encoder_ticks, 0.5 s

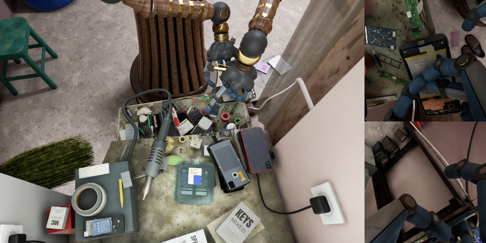R joints -3 24 -100 74 -13 -73 98, 400 213 753, 58 9 -81, 80 13 59, 59, tips 0 35 122, 55 0 179, 0 113 177, -55 0 179. L joints 91 26 -118 99 26 -81 60, 503 212 809, 6 -10 -99, -85 -53 0, 0, tips 0 9 162, 121 0 175, 1 -11 162, -121 0 174. Torso joints 586. Camera 1002 -25 1721, -40 3 -92, 10 99 -1
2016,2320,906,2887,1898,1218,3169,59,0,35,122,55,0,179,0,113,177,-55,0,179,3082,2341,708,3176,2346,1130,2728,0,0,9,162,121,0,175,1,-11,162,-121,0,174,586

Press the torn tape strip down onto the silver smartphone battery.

2016,2321,910,2887,1909,1221,3163,43,0,35,121,55,0,179,1,101,181,-54,0,179,3082,2342,708,3177,2346,1129,2728,24,0,21,163,146,0,158,0,-22,163,-145,0,158,586
